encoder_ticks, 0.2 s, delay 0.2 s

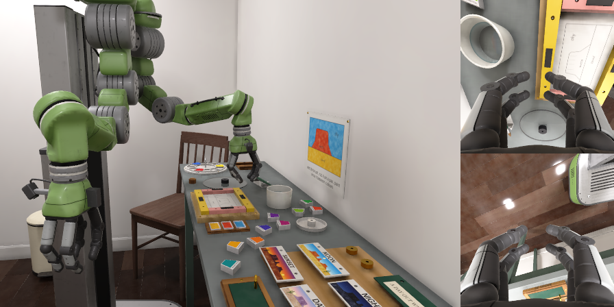R joints 85 -18 64 59 131 134 -34, 116 -596 96, 0 0 -100, 18 98 0, 30, tips 18 -23 147, 18 22 146, -18 23 147, -18 -23 147. L joints -32 -14 63 54 40 -123 86, 455 -19 88, 8 2 -100, -98 -20 -8, 24, tips 19 20 145, 18 -20 145, -18 -21 146, -18 20 145. Torso joints 765. Base. Camera 381 -1184 413, 2 98 -20, 100 -2 1
3015,1845,2780,2719,3533,3569,1658,30,18,-23,147,18,22,146,-18,23,147,-18,-23,147,1688,1889,2768,2659,2500,644,3024,24,19,20,145,18,-20,145,-18,-21,146,-18,20,145,765,0,0,2048

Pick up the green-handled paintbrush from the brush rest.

3015,1847,2778,2718,3534,3568,1659,29,18,-23,147,18,22,146,-18,22,146,-18,-23,146,1802,1766,2755,2815,2368,750,2891,29,19,22,146,18,-23,146,-18,-23,146,-18,22,146,765,0,0,2048
